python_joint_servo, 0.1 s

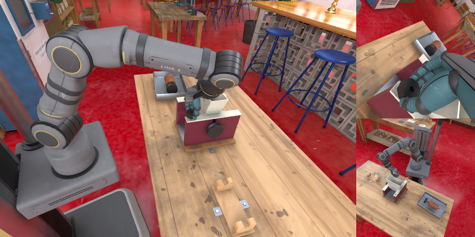R joints 36 22 2 77 32 97 -116, 428 -143 161, 0 -1 -100, 15 99 -1, 27, tips 12 19 104, 17 60 105, 3 59 105. Torso joints 436. Camera 154 -511 516, 40 65 -64, 87 -49 4
arm.servo_j([0.625, 0.389, 0.038, 1.346, 0.561, 1.692, -2.020])
arm.gripper.move(0.027)
arm.move_thumb(0.012, 0.019, 0.104)
arm.move_index(0.017, 0.060, 0.105)
arm.move_middle(0.003, 0.059, 0.105)
torso.move(0.436)

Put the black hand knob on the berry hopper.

arm.servo_j([0.629, 0.346, 0.025, 1.403, 0.589, 1.631, -1.954])
arm.gripper.move(0.012)
arm.move_thumb(0.015, 0.034, 0.101)
arm.move_index(0.017, 0.049, 0.102)
arm.move_middle(0.004, 0.054, 0.103)
